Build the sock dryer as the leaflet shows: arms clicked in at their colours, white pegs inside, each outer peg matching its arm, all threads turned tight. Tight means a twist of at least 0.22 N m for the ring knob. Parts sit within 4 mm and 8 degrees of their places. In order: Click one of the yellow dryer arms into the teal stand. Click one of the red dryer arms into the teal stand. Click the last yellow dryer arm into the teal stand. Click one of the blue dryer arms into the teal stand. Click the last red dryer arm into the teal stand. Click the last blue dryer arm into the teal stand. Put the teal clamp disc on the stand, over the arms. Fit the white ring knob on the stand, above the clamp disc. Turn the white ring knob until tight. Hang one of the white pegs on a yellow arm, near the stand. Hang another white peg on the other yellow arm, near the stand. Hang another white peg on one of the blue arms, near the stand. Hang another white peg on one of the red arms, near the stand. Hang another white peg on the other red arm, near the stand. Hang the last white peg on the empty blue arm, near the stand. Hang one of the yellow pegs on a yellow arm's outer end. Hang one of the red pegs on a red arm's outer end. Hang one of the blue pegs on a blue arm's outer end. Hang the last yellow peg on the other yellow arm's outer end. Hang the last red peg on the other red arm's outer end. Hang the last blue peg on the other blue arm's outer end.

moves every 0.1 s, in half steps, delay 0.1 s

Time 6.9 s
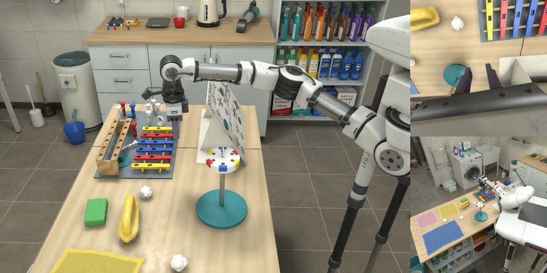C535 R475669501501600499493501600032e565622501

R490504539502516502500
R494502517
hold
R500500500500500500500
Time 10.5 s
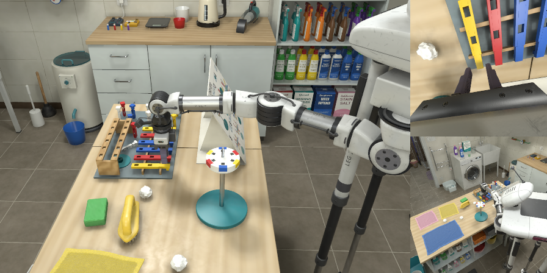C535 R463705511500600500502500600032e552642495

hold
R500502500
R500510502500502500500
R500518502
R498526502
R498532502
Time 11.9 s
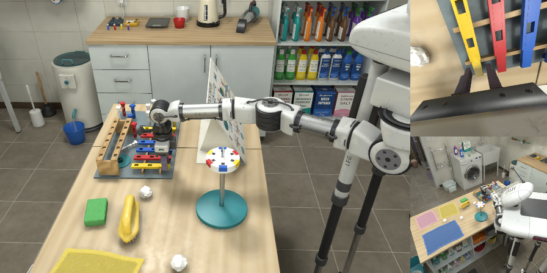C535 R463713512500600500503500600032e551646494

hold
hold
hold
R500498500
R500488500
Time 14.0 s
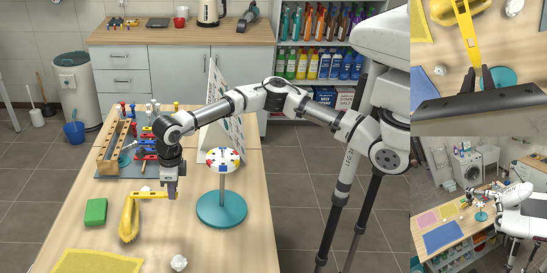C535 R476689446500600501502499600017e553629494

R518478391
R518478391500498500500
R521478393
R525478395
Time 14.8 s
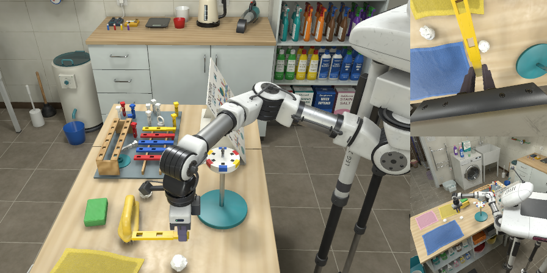C535 R487680400500600500500500600017e542623472

R548474404
R554474408
R559474409498498500500
R565474413
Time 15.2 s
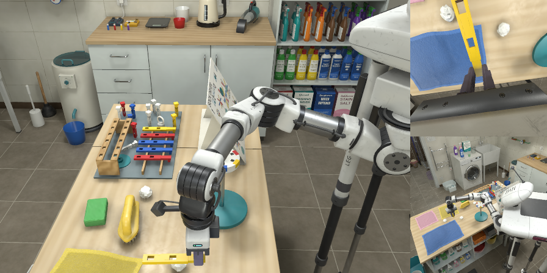C535 R497674379500600501499499600017e539620459

R570474418
R574474424
R581474427500498500500
R583472431
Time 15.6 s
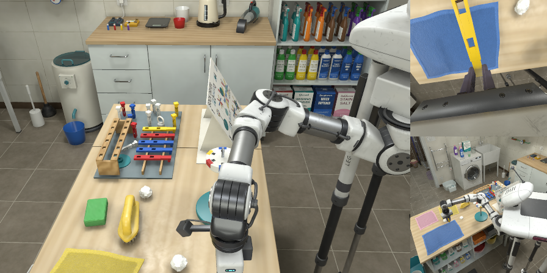C535 R513669361500600500498500600017e539616448

R587474434
R590474440
R593474446500498498500
R595474452
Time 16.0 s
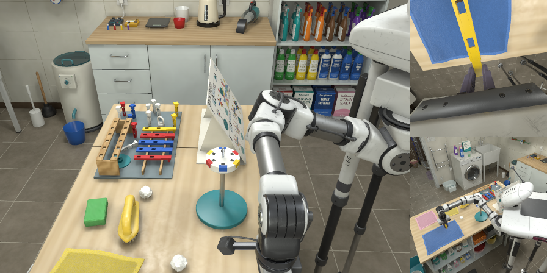C535 R532663347499600500497500600017e540611437

R598476453e511488453
R600476455e504510447
R600476459500498500500e508508445
R600476459e516492444
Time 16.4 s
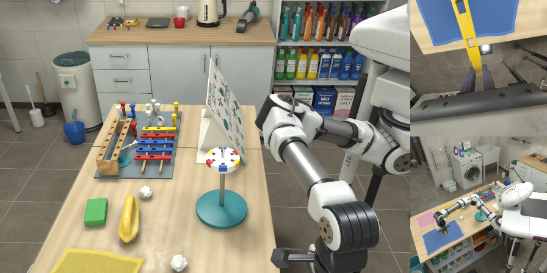C535 R553657337500600500497500600017e542609426

R600474459
R600474459
R600476459e531484436
R600476459498498500500e528508427
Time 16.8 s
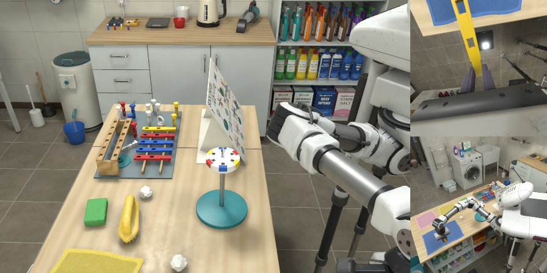C535 R575652328500600500496500600017e547606413

R600474459e532508426
R600476459
R600476461
R592478462500498498500
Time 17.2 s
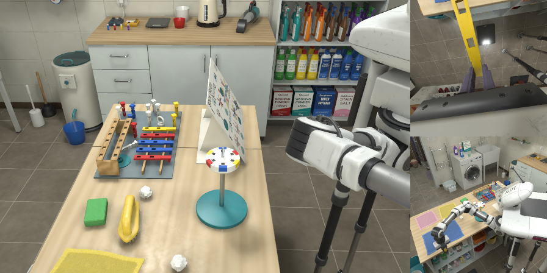C535 R597646319499600500495500600017e555605397

R581480465
R558486476
R535492486
R515496494
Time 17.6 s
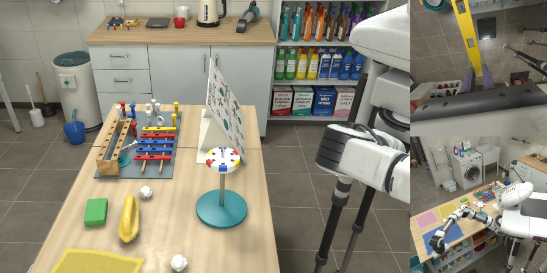C535 R614642312500600500494500600017e566602386

hold
hold
hold
B499498497
B497493493
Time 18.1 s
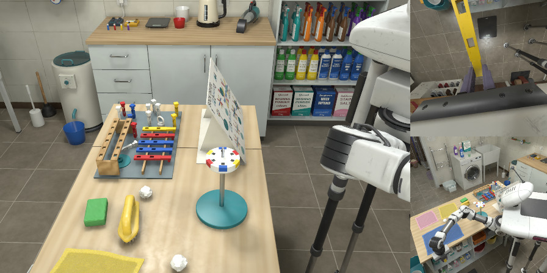C535 R616642311500600500494500600017e567602385

B496488488
B494483483
B492478479
B490473475
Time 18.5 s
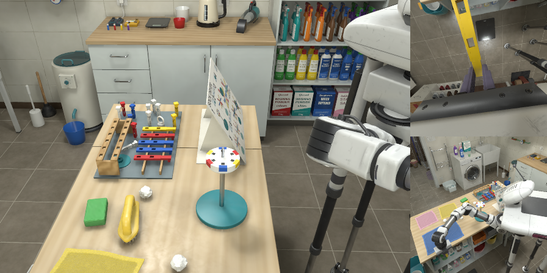C535 R607642319500600500498500600017e562602393

B489470471
B487467468
B486464465
B485461462
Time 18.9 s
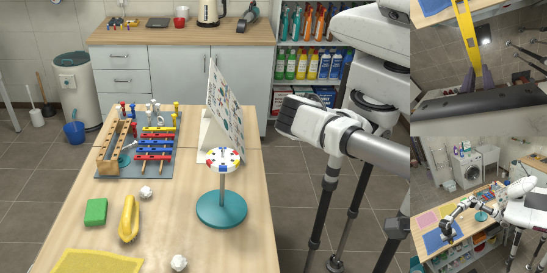C535 R588642340500600500507500600017e551602416

B484460460
B484459459
B483458459
B483457459
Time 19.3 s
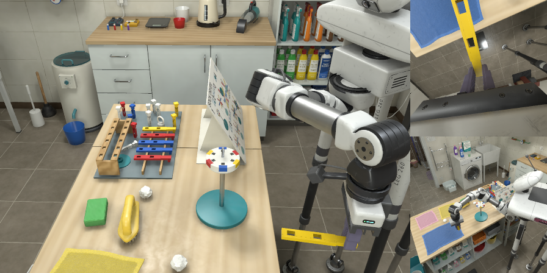C535 R566642369500600500520500598017e539602449

B484458459
B485460460
B485462462
B486464465
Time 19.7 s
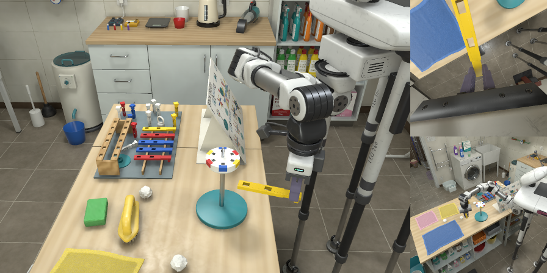C535 R547642401500600500531500595017e530602484

B487466468
B488470471
B490474474
B492478478
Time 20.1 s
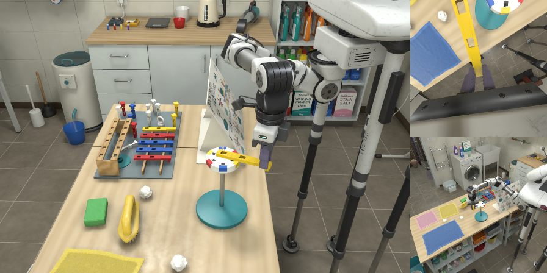C535 R536642428500600500540500592017e527602513

B494482483
B495487488
B497493493
B500496496
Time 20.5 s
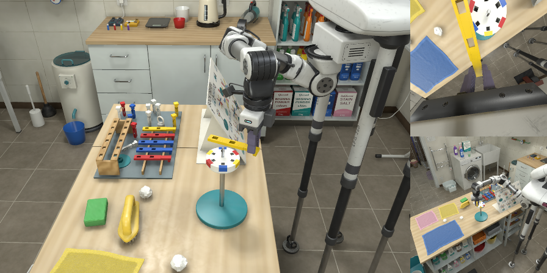C535 R532642441500600500545500590017e526602529

B505493492
R498502500 B511484482
B515476472
B517474470
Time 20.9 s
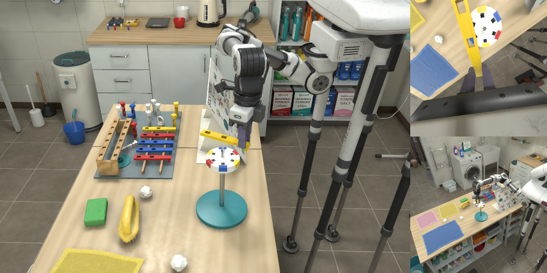C535 R524642450500600500548500588017e523602536

B514478475
B508487486
hold
hold
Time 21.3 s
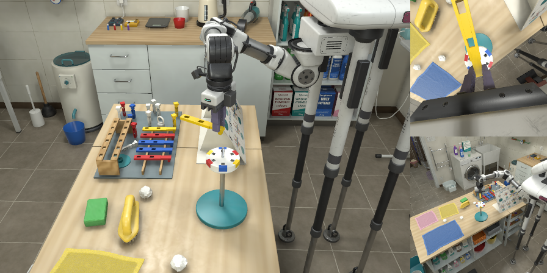C535 R510642467501600499553500585017e514602555

hold
hold
hold
hold
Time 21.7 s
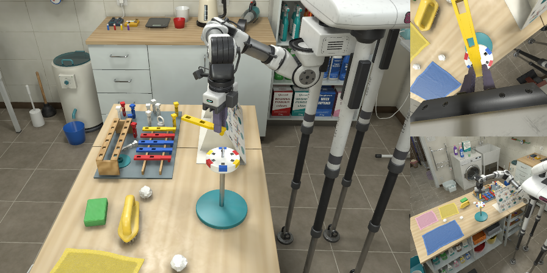C535 R511642466500600500553500585017e514602554

hold
R500508502
R499520506
R497538510
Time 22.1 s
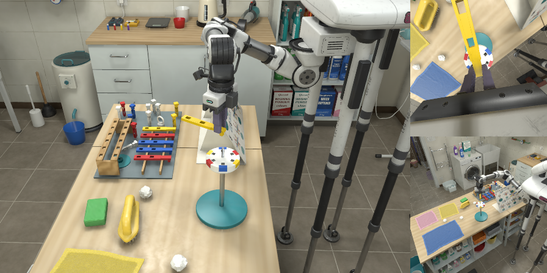C535 R511643466500600500553500585017e514602555

R497552512500502500500
R497546510
R499530508
R498514504
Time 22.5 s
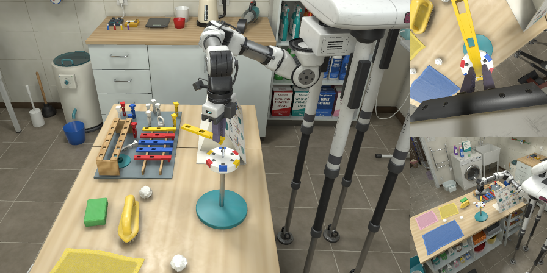C535 R510652468500600500554500584017e512606558

hold
R500500500
hold
R500500500
R496506500
R490512499
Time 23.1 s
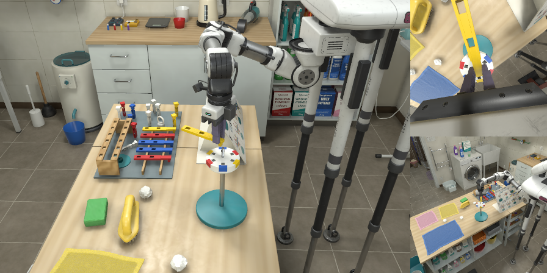C535 R510654469500600500554500584017e511606559

R488516499
R488516497
R486516498
R486516500
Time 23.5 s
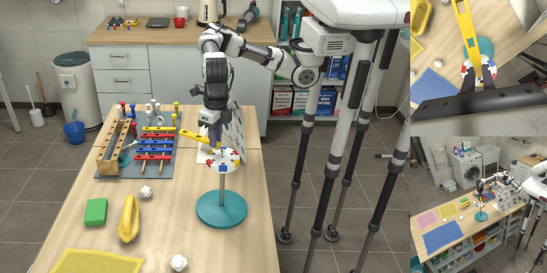C535 R508657468500600500554500584017e511608559

R490518499500498500500
R492520499
R496522500
R498522500
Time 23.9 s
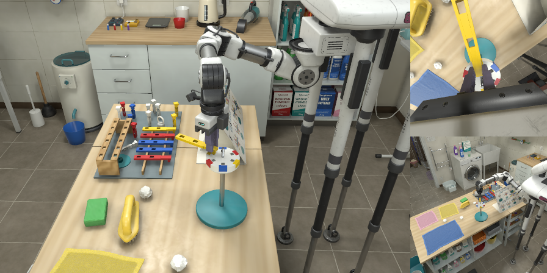C535 R506661468500600500553500585017e510610558

R500522500
R500522500
R500524500
R500528500
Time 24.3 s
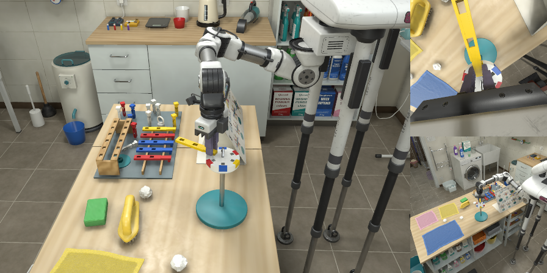C535 R506664468500600499553500585017e509611559

R500520500502500500500
R500512500
R500504500
R500496500
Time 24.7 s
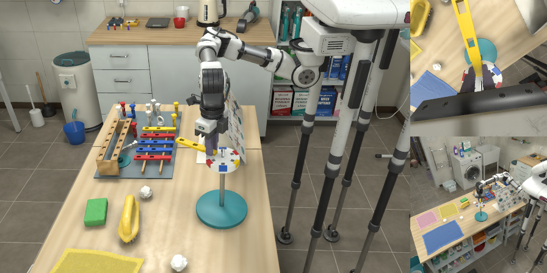C535 R505664468500600499553501585017e509611559

R502494500
hold
hold
R502494500502500500510
R502494500502500500506
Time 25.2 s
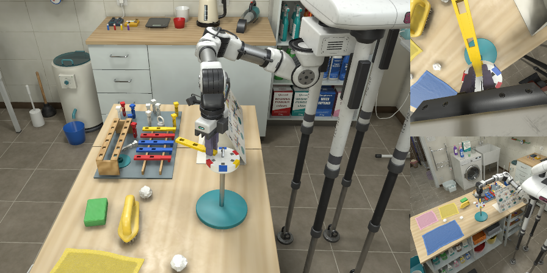C535 R506664468500600500553500585017e509611559

hold
hold
hold
hold
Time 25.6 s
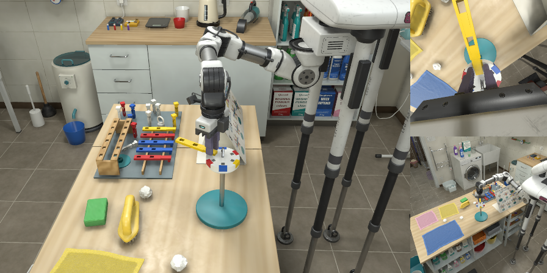C535 R506663468500600500553500585023e510611558

R498498500
R500488500
R500472500
R500454500
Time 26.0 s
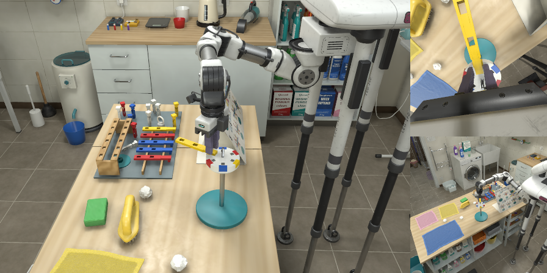C535 R506662468500600501553500585023e510610558

R500444500
R500440500
R500450500
R502466500
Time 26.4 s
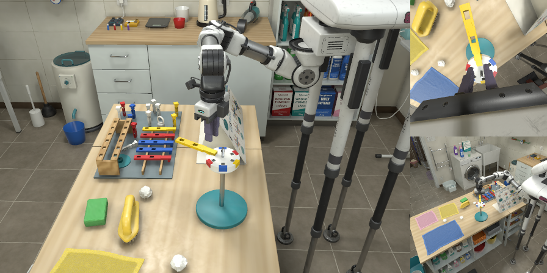C535 R506649468500600500553500585023e512605557

R500482500
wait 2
R500500500
hold
B498498501
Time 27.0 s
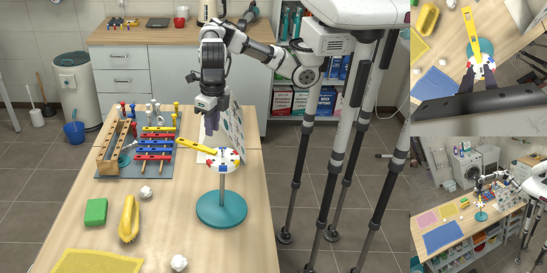C535 R506646468500600501553500585023e513603557

B493491503
B485481505
B479472507
B476468508
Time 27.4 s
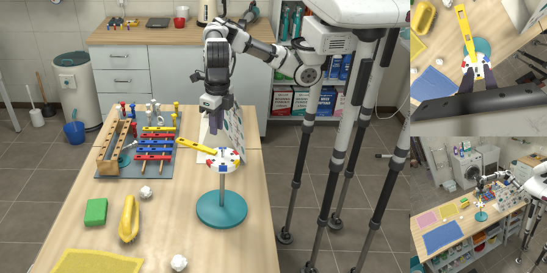C535 R510646472500600501552499585023e516603559

B477468508
B480473507
B486481505
B493491503
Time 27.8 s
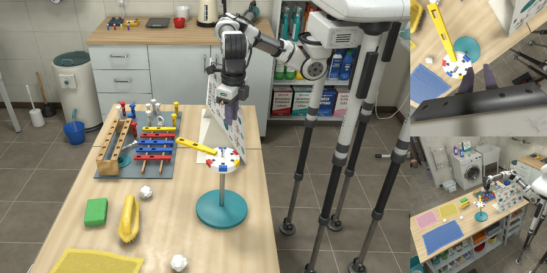C535 R521646483500600500550500587023e525603570

B499497501
B501496501
B500490502
B498484503
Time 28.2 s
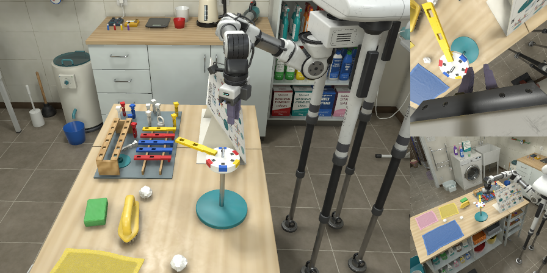C535 R522646484500600501550499587023e526603573

B497480504
B497476505
B497472505
B497468506
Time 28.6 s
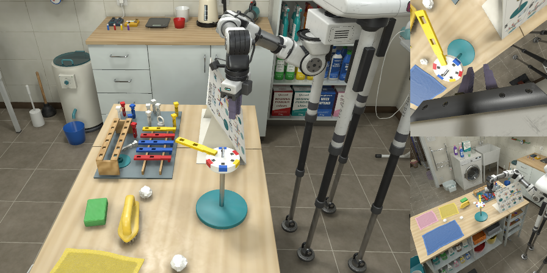C535 R524646492500600501549499587023e527603579

B497465507
B497462508
B496461508
B496459508
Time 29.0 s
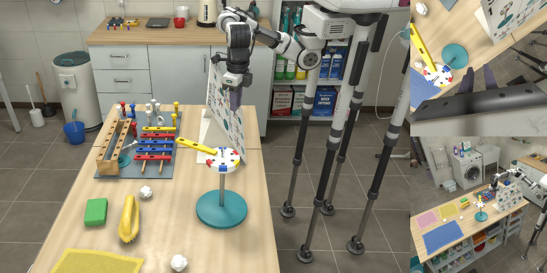C535 R525646504500600501547499588023e526603592

B496458508
B496457508
B496457509
B496457509
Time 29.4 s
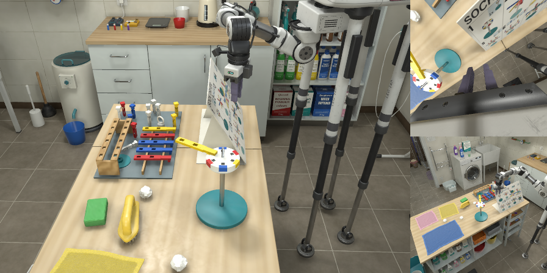C535 R527646520500600501545500590023e526603607

B496458508
B496459508
B496462508
B496464507
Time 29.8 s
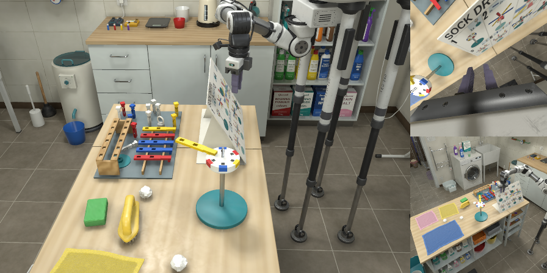C535 R529646535500600501542500591023e525603622

B497467506
B497470506
B498474505
B498478504
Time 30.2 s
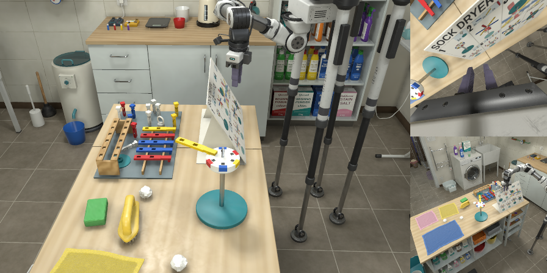C535 R529646545500600500541500591023e524603633

B498483504
B498488503
B499492502
hold
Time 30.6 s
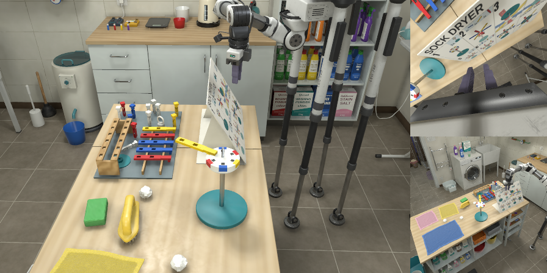C535 R530646551500600500540500592023e524603640

B503495501
B507488503
B511478505
B514470507
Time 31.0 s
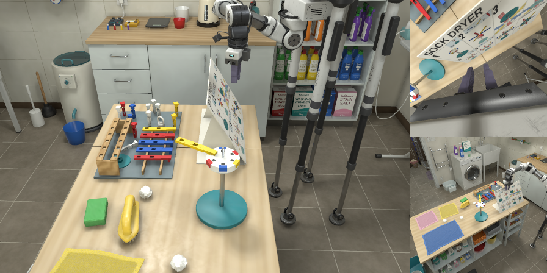C535 R529646553500600501539499592023e522603642

B517466508
B518465509
B517467509
B515471507
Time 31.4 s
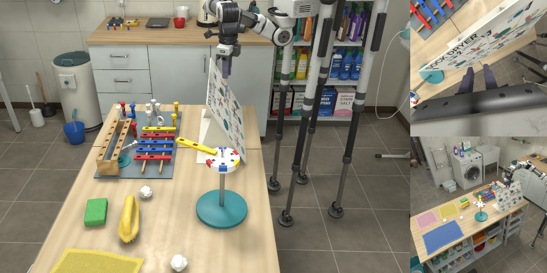C535 R521646563500600501537500593023e513603650

B512477505
B507486504
hold
hold
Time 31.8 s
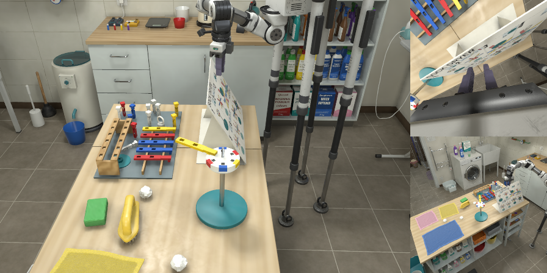C535 R516646569500600500535500594023e506603656

hold
hold
hold
hold
